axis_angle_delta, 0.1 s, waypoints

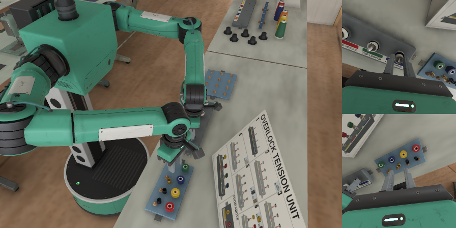R 624 -320 160, 0 -1 -100, -24 -97 1, 27. L 611 -96 67, 0 0 -100, 28 -96 0, 22. Base. Camera 799 -753 848, -28 66 -70, 93 37 -2

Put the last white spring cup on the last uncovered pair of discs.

right position: 0.0 0.1 0.0; rotation: -0.99 -0.16 0.03 0.1
left position: 0.0 -0.1 -0.6; rotation: 0.23 -0.24 -0.94 0.4; gripper: 1.7
base: 0.0 0.0 0.0
